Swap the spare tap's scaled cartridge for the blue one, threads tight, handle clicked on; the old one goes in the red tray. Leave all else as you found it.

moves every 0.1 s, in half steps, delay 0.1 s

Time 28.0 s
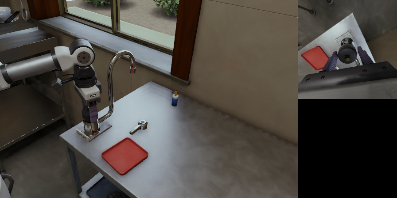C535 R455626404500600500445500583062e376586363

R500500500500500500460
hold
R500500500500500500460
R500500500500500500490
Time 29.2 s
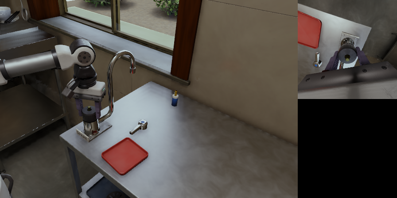C535 R455626404501600500401501487051e376578361

R501500502501392502500
R501500502501392502500
R501500502501392502500
R502500501499392502500
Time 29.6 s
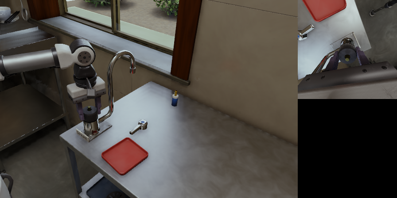C535 R456626404501600500440501420051e376573359

R502498501499392502500
R502498501499392502500e507480498
R502498501499392502500e506494502
R502498501499392502500e505498504
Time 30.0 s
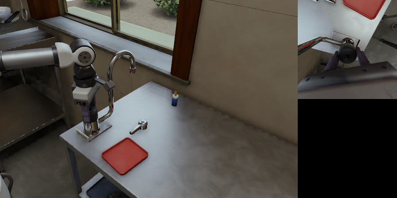C535 R456626404501600500506500400051e377569358

R502498501499400502511e502510507
R502500499499436502500
hold
hold
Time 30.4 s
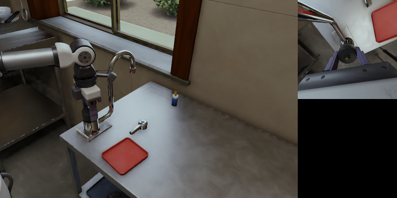C535 R456626404500600501560500420060e377569358

hold
hold
R500500500500544500500
R500500500498588499500
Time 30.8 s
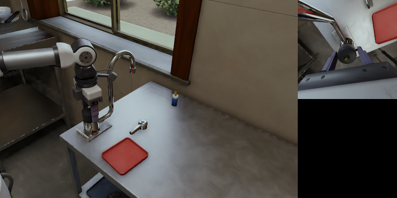C535 R456626404500600500557500418062e377570359

R500500500498606499500
R500500500500608500500
R500500500500608500500
R498500499500608500500
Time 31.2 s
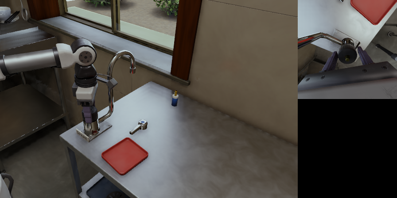C535 R456626404500600500473500404062e376577361

R498500499498608499500
R498500501500608500500
R499500502500608500500
R500500500498608499500e499494498
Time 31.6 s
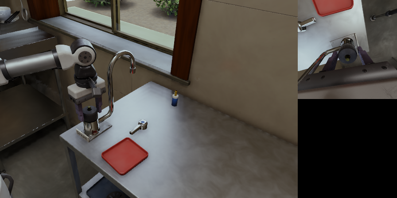C535 R456626404500600500412500452062e376583362

R498500499498608499500
R498500499500608500500
R500500500500608500500
R500500500500608500500
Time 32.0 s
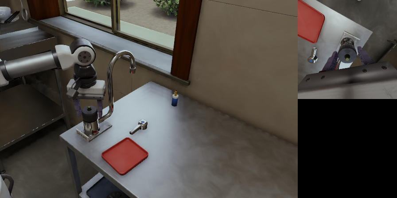C535 R455626404500600500402500520062e376584362

R500500500498608499500
R498502499498600499500
R500500500500564500500
hold
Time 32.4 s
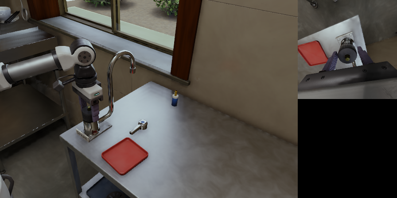C535 R455626404500600500441500581062e376588363

hold
R500500500500500500460
R500500500500500500460
R500500500500500500460
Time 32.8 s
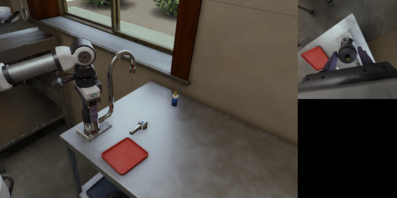C535 R455626404500600500445500584052e377588363

R500500500500500500460
R500500500500492500490
R500500500500454500490
R500500500500414500490e496474493
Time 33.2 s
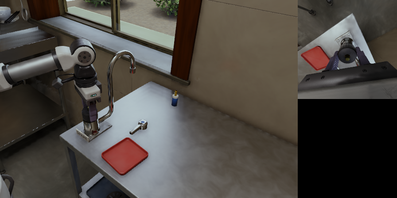C535 R455626404500600500440500580051e376587363

R500500500502396501500e494444484
R500500500502394501500e497438482
R502500501502392501500
R502500501502392501500
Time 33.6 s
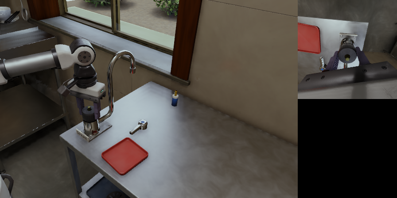C535 R455626404500600500401500517051e376577360

R502500501501392502500
R502500501501392502500e503482497
R502500501501392502500
R502500501499392502500
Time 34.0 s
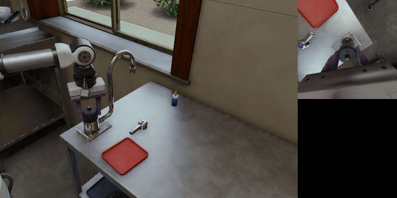C535 R455626404501600500419501441051e376573359

R502500501499392502500
R502500501499392502500
R502500501499392502500e507482498
R502500501499392502500e502510507
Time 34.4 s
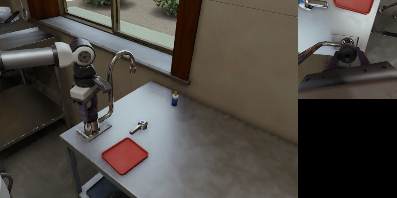C535 R456626404501600500497500400051e377567357

R502500501499392502500
R504500499499400502511e505500504
R504500499499438502500
R504500499499478502500
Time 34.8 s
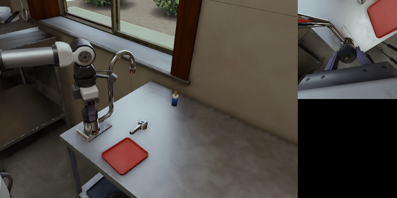C535 R456626404500600500557500418051e377568358

hold
hold
R498500501500500500500
hold
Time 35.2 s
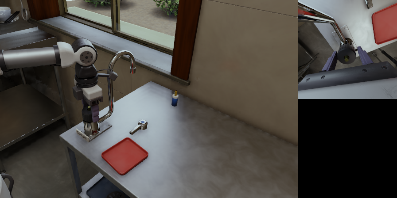C535 R456626404500600500560500420062e378568358

R500500500
hold
hold
hold
R500500500500544500500
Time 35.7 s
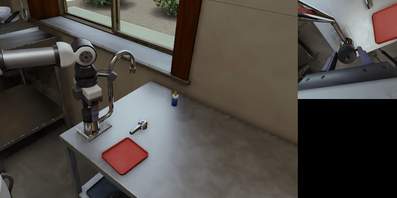C535 R456626404500600500560500420062e377568358

R500500500498590499500
R500500500498608499500
R498500499500608500500
R498500499500608500500
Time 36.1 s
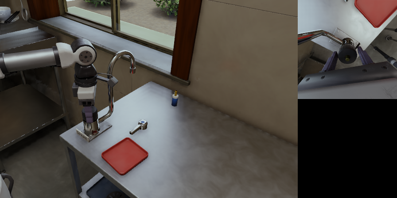C535 R456626404500600500483500402062e376574360

R500500500500608500500
R500500500500608500500
R498502499498608499500
R498502499498606499500
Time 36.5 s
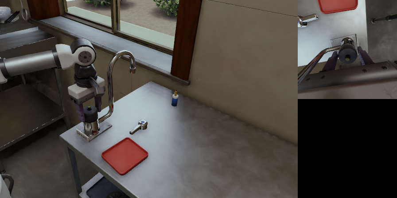C535 R456626404500600500423500436062e376580361

R500500500500606500500
R500500500500608500500e499492498
R498500499500608500500
R498500499500608500500
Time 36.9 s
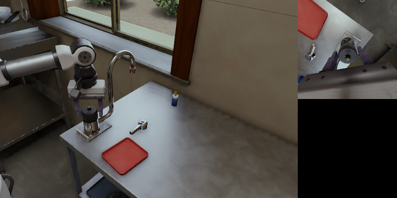C535 R455626404500600500402500520062e376582362

R500500500498608499500
R500500500500608500500
R500500500500600500500
R498500499500564500500
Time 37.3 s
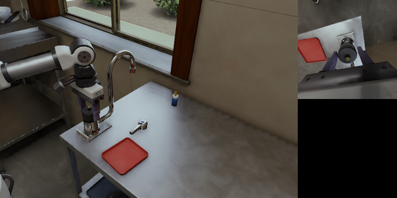C535 R455626404500600500437500577062e376587363

R500500500
R500500500500504500500
R500500500500500500460
R500500500500500500460
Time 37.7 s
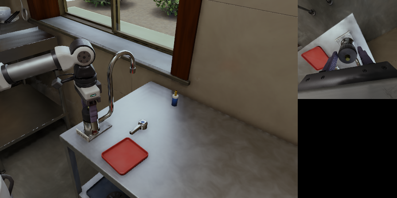C535 R455626404500600500445500584062e376587363

R500500500500500500460
hold
hold
R500500500500498500490
R500500500500492500490
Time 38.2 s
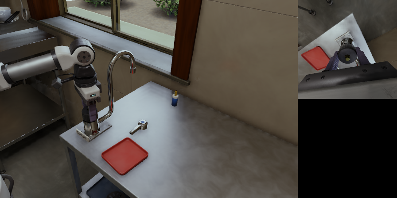C535 R455626404500600500445500583051e376587363

R500500500500456500490
R502500501500416500500
R502498501500396500500
R502498501500392500500
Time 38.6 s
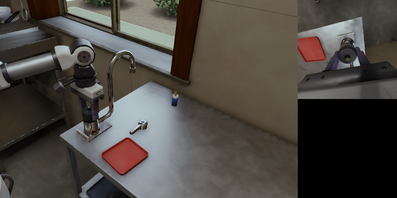C535 R455626404500600500411500545051e376584362

R502498501499392502500e498464491
R502498501501392502500
R502498501499392502500
R502496501499392502500
